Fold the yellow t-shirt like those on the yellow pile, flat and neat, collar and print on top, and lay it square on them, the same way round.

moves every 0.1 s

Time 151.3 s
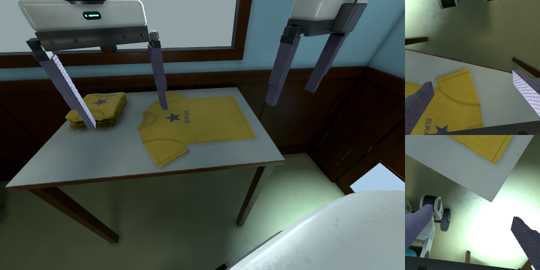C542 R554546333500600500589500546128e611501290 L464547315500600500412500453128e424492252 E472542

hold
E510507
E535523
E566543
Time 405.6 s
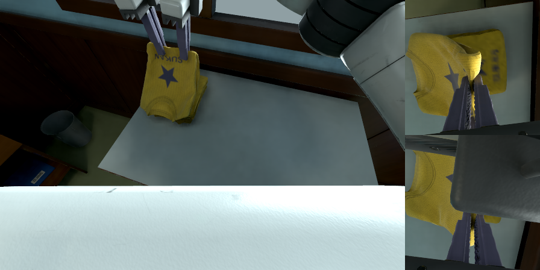C560 R487577365494599515530488595007e543522302 L468577371513599509530487595007e420516301 E500560

R505517518506500498500 L505516518506500498500
R504518516506500498500 L505518516506500499500
R505518515506500498500 L504517515506500499500
R505518515505500498500 L504517515506500498500e499507501
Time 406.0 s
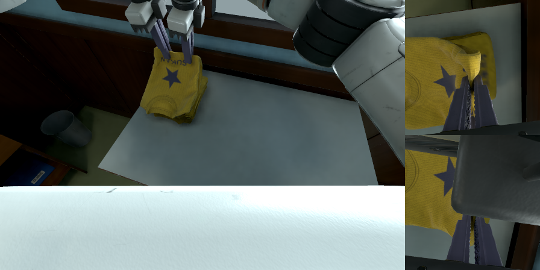C560 R489585372497597523530479593007e544526303 L471584378516597517530479593007e421520302 E500560

R504518513505500498500 L504518514505500498500e501506501
R504518512505500499500 L503518512505500499500e500510502
R504518512505500499500 L503518511505499499500e498510501
R503517511504500499500 L503517511505499499500
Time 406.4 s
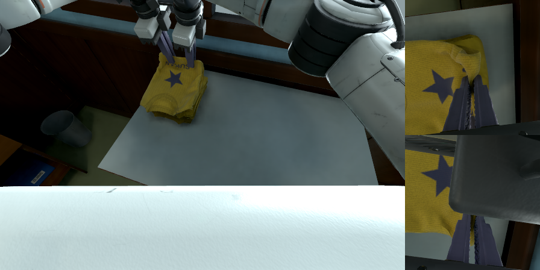C560 R491592377499596529529472592007e544530303 L472592383518596523529472592007e422524303 E500560

R503517509504501499500 L502517510504500499500
R503517509504501499500e501506500 L502516509504500499500
R503516509503500498500e498506500 L503516508504500499500
R503514508503500499500 L502515508503500499500
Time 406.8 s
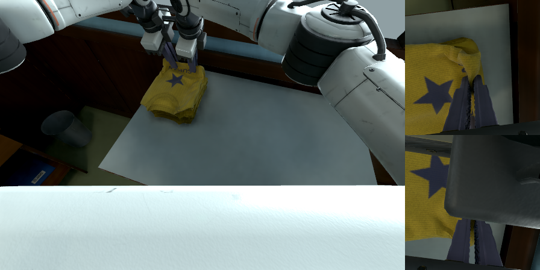C560 R492601381500594534529468590007e543535303 L474601387519594528529467590007e422529303 E500560

R502514507503500499500 L502514507503500499500
R502514506503500499500 L502513507503500499500
R502511505 L501511506
R502510504502500499500 L502509505502500499500
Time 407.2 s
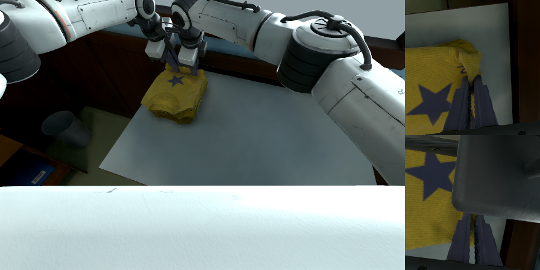C560 R493606384501593537529464589007e543538303 L475606389521593531529464589007e424533304 E500560

R501506503 L501506503
L499502501
hold
hold
hold
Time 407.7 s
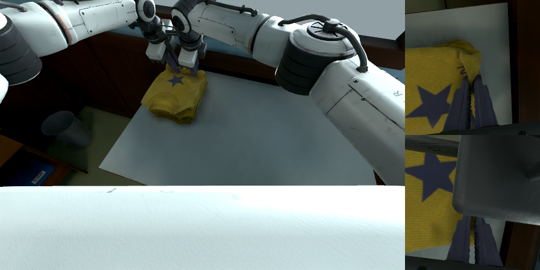C560 R493607384502592538528463588007e542539303 L475607390521592532528463588007e423534304 E500560

R501500502500500500509 L500501503501500501509
R502500504500500500521 L501501505501500501522
R503500505 L502500506
R503499506500500500533 L502499506500500500526
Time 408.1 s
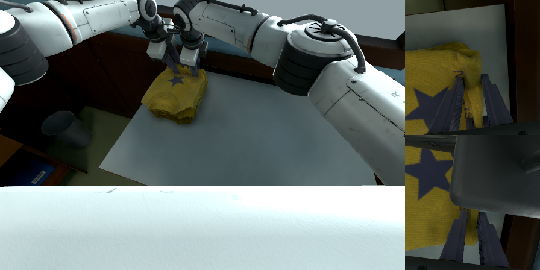C560 R494607386502593538528463588028e541539303 L475607392520592532529463588038e426535304 E500560

R501498506 L503498505
R500497506500500500514 L502498505500500500512
R501497506 L502498506
R501498506500500500506 L502498506500500500506
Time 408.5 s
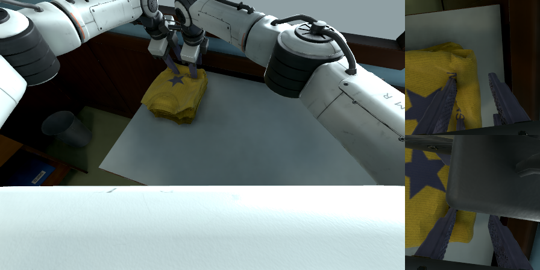C560 R495606388502593538528463589058e537539302 L476606394520592532529463588058e430535305 E500560

R501497505 L502497505
R500496502 L501496503
R500492500 L500492500
R499489497 L499488497
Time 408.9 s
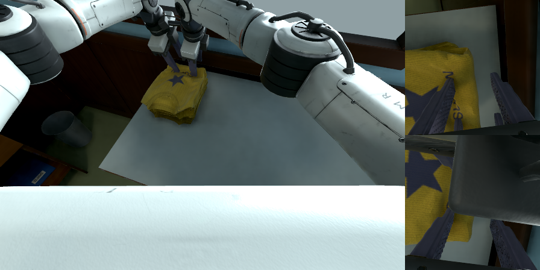C560 R494603389502593538528463589058e535538301 L476603395520592532529463588058e431535305 E500560

R499484494 L498484494
R498480492 L497480492
R497476491 L497477491
R497475490 L497474490
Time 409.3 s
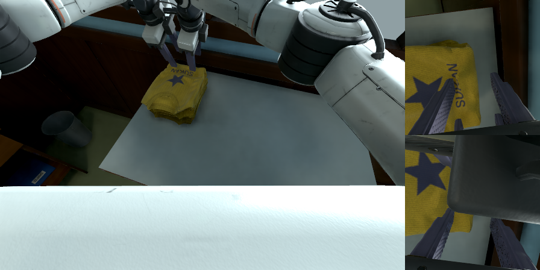C560 R493594385502592538528463588058e541533303 L475594391520592533529463588058e425529304 E500560

R497474490 L497474490e488480495
R497475490 L497475490e489482495
R497479491 L498479492
R498484494 L498484494
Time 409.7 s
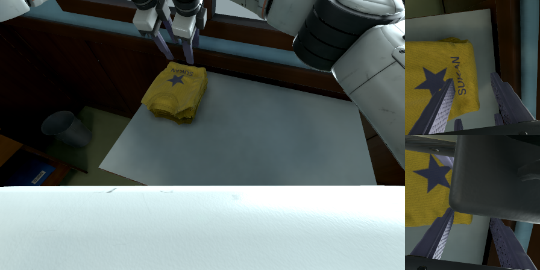C560 R492583381502592538528463588058e545527303 L474584387520592533529463588058e420522302 E500560

R500491497 L499491497
hold
hold
hold
hold
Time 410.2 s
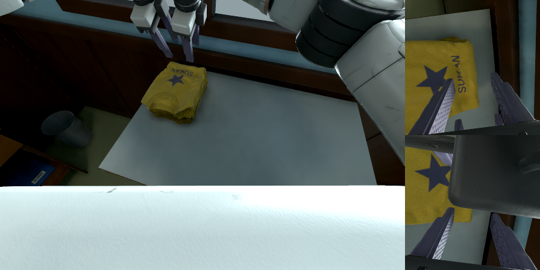C560 R492582381502593538528463589058e545526303 L473582387520592532529463588058e419521302 E500560

hold
R501505501500500500488 L500504501500500500488
R503510502501500500472e506502501 L499509502500500499472
R506513502e509502502 L499512503
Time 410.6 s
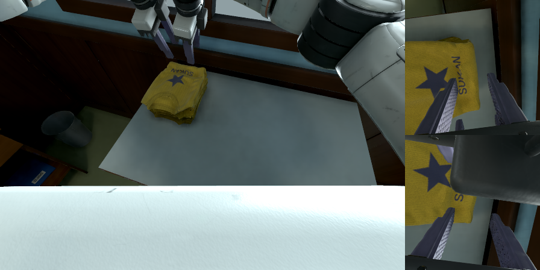C560 R493585381502592539528462588046e546527304 L473585387521592532528463588038e419522302 E500560

R508513502500500500460 L498513505500499500469
R508515502 L498515505
R507517502500500500492 L498517505500500500492
R505516503 L499516506
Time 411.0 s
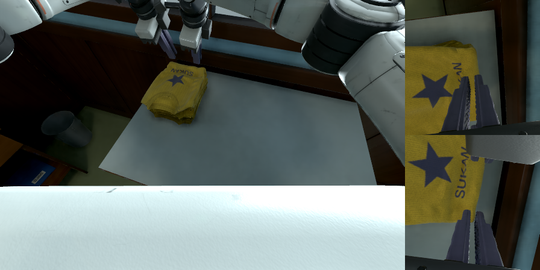C560 R496592382502592539528462588008e550530304 L472592390521592532528463589009e421526303 E500560

R505516504500500500492 L499516506500500500491
R504515503 L499515505
R503514503 L499514504
R502512503 L500512503
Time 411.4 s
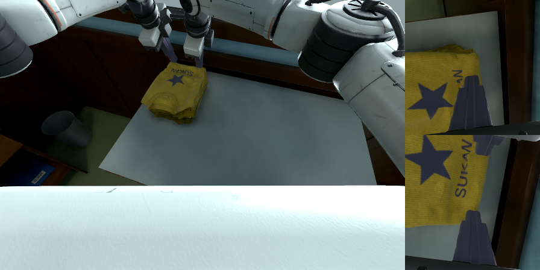C560 R498598384502592538529463588000e550534305 L472598392521592532528463589000e423530304 E500560

R501510502 L501510503
L500505502
hold
R500500500
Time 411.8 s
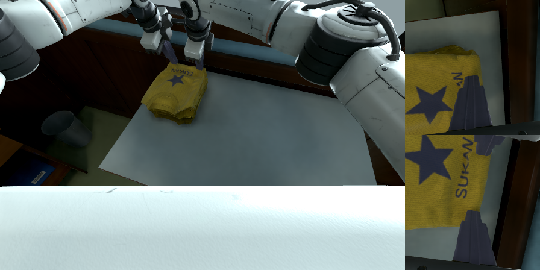C560 R498600384502592539528463588000e550535305 L472600392521592532528463589000e424532304 E500560

L500500500
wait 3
L501500500
hold
hold
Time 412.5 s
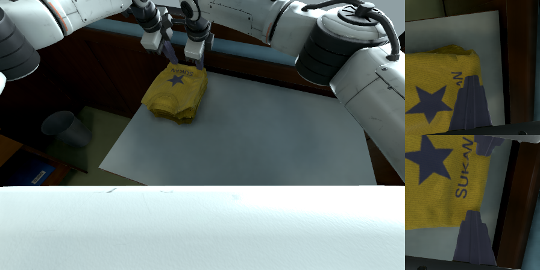C560 R498600384502592539528463588000e550535305 L472600392521592532528463589000e424532304 E500560

hold
R500501500 L500501500
R501503501 L499503501500501500500
R501505501499500500500 L499505501
R500505501 L500506501
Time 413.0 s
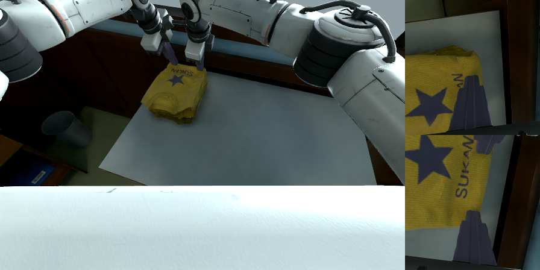C560 R498602384502593538528463589000e549536305 L472602393521592532529463588000e424533304 E500560

R500505501 L500506501
R501505501 L500505501
R500506501 L501505501
R500506501 L501506501
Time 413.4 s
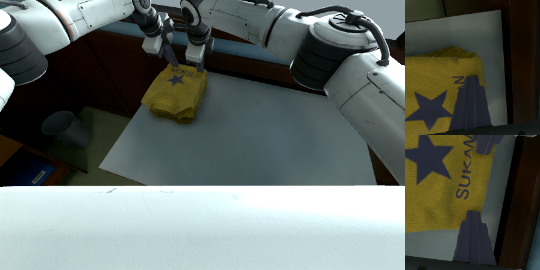C560 R498604385502593538528463589000e548537304 L472604393521592532529463588000e425534304 E500560

R500506501 L500506501
R500505501 L500505501
R500505501 L500505501e502499501
R500505501 L500506501
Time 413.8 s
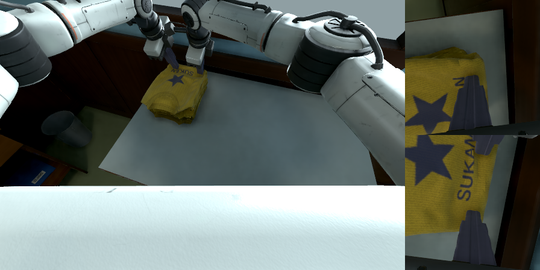C560 R499607385502593538528463589000e548538304 L472607394521592532529463588000e426535304 E500560

R501506501 L500505501
R501506501 L501506501
R500506501 L501506501
R500506501 L501506501
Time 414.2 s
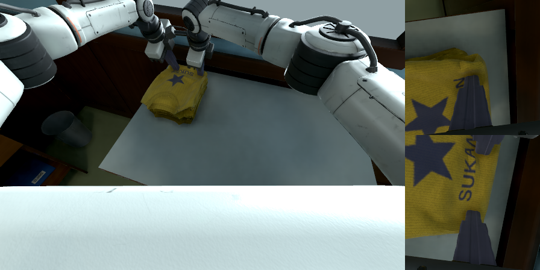C560 R499609386502593538528463589000e547540304 L473609394521592532529463588000e427536305 E500560

R500506501 L500506501
R501507501 L500507501
R501507501 L500507501
R500501501 L500501500
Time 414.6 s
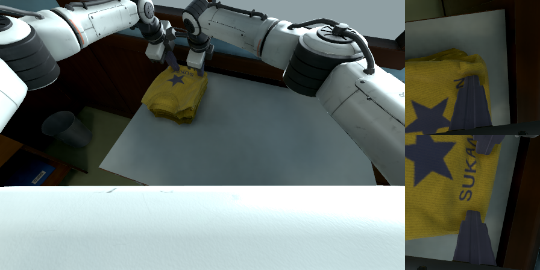C560 R499609386502592538528463588000e547541305 L473609395521592532529462588000e428537305 E500560

hold
hold
hold
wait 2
R501496500 L501496500
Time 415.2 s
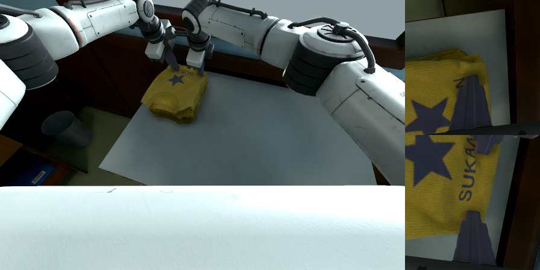C560 R499609386502593538528463589000e547540304 L473609394521592532529463588000e428537305 E500560

R501489500 L501489500
R501483500 L500483500
R500480498501500500510 L500480499500500500510
R499477498501500500507 L499478498500500500507
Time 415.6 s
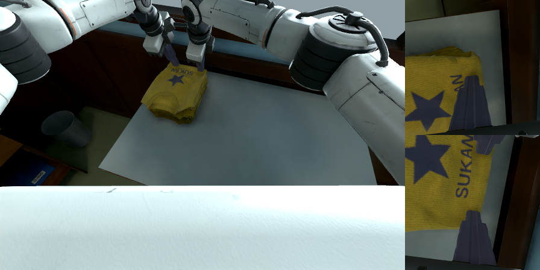C560 R499602385502592538528463588000e549537304 L473603394521592532529463588000e427534304 E500560

R500476497500500500518 L497476498500500500518
R500475494 L496475495
R500475491499500500522 L495474493500500500533
R500475489 L494475491e487481495
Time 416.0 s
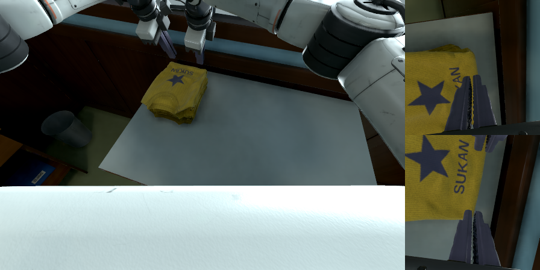C560 R499591383502592538528463588011e552531305 L471591392521592532529463588009e422528303 E500560

R501476488500500500534e510484500 L493476490499500500536e488482495
R501477487499500500500 L492477489498500501500
R500479485497500500512 L491478488497500501512
R500481484496500501500 L490480487496500501500
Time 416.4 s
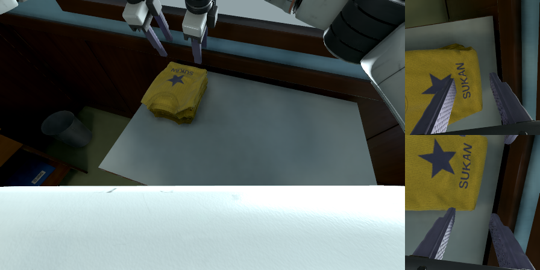C560 R499581377502593537528464589058e556525305 L468581387520593530529465589057e417521301 E500560

R500481483496500502510 L491483486496500501510
R500484483495500502500 L491484486495500501500
R500486484494500501507 L491486487495500502508
R500489485495500501500 L491489489495500502500
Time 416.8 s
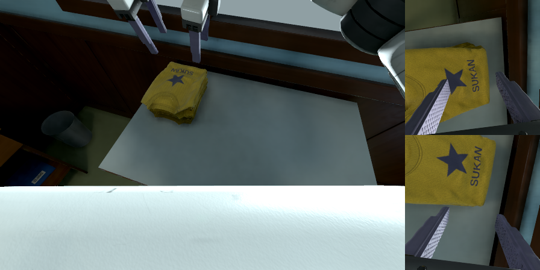C560 R499573370499595530529471591074e558522304 L463573381518595524529471591075e415517299 E500560

R500492487496500501500 L493492490496500501500
R500495493 L496495494
L498498498499500500500
R500500500
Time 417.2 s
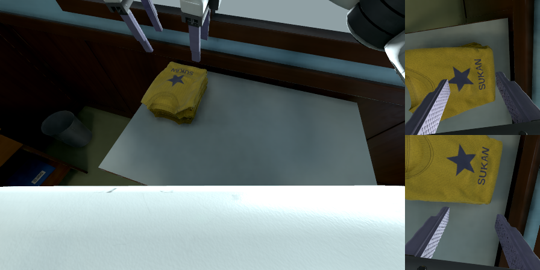C560 R499571366498596527529475592075e559520304 L461571378517596521530475592075e414515299 E500560

hold
hold
hold
R505497491499500501506 L499497493499500501506
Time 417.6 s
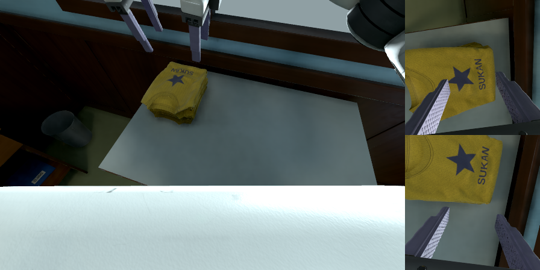C560 R499571365498596527529475592075e559520304 L461571378517596520530476592075e414516299 E500560

R510494481498500501514 L498493485498500501513
R514492475497500501500e525494498 L497491480498500501500e487491492
R516492472497500501517 L496493477498500501521e485490491
R519492469497500500500 L496493475498500501500
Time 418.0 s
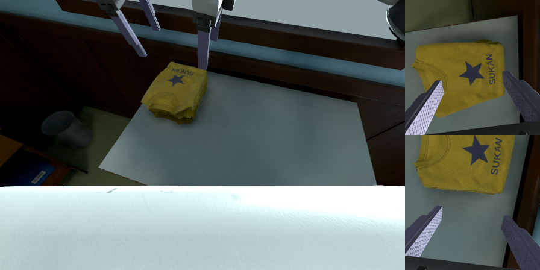C560 R506568354496597524530479593097e571519303 L460568369515597518530478593096e409512296 E500560

R520492466497500500508 L497492473497500500508
R521492463496500501500 L497491471496500500500
R522493461496500501506 L497493470496500501507
R523494460496500501500 L497494469496500501500
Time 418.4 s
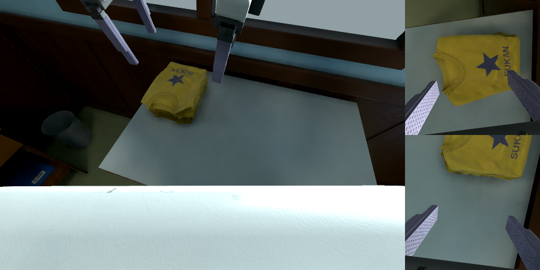C560 R515564338495598520530483594111e584519300 L458564356514598513530483594111e401510291 E500560

R524495459496500501506e530498488 L497495468496500501505e486493488
R524496459495500500500e530497486 L497495467496500501500
R524496459495500500505 L497496467496500501505
R523496459496500501500 L497497468497500501500
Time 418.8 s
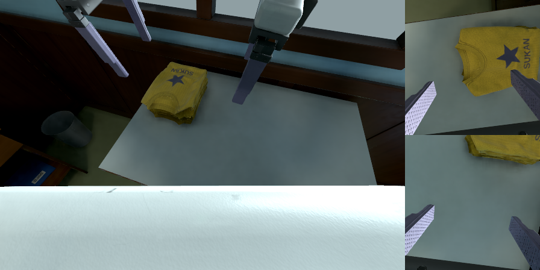C560 R526562319494599515530488594121e598518294 L457562341513599509530488595121e395508285 E500560

R522497460496500501503 L498497469497500501503
R521497462496500500500 L499497470496500501500
R520498464496500500500 L499497472496500501503e492496491
R519499467496500501500 L498498474e492496490
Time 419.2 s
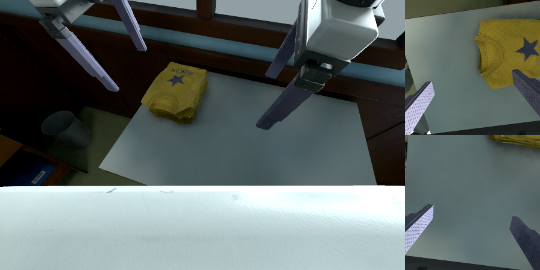C560 R535561303492599511531492595124e609519286 L456561328511599505530492595127e390507281 E500560

R517499470497500501503 L499499476497501501500e493498492
R514499474497500500500 L499500479
R511499479 L499500483498500500500
R507500488 L499500490
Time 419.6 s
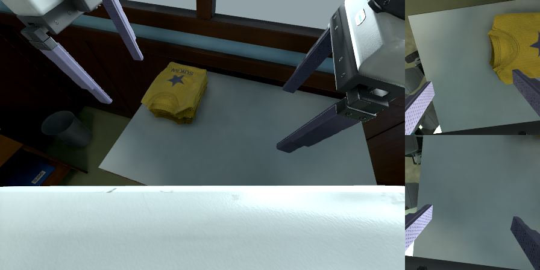C560 R541561293492599509531494595127e616520280 L456561320511599502530495595127e387507278 E500560

R502500496499500500500 L500500497
hold
hold
hold
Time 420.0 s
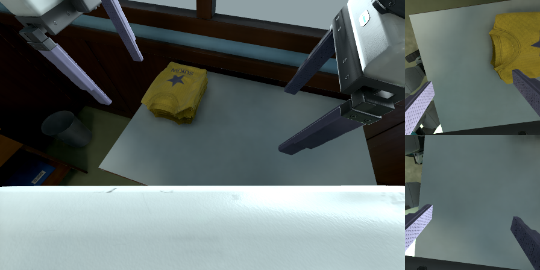C560 R541561292492599508531495595127e616520279 L456561319511599502530495595127e387507277 E500560

hold
hold
hold
hold
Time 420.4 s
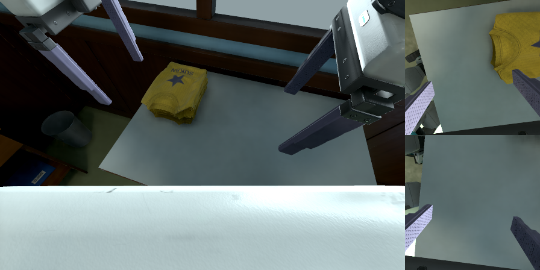C560 R541561292492599508531495595127e616520279 L456561319511599502530495595127e387507277 E500560

hold
hold
hold
hold
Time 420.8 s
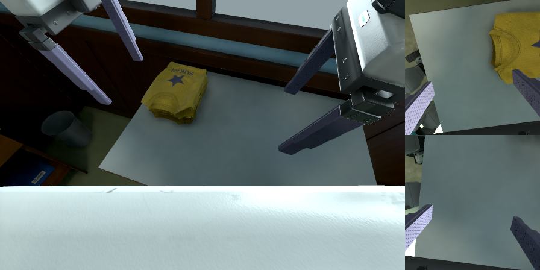C560 R541561292492599508531495595127e616520279 L456561319511599502530495595127e387507277 E500560

done
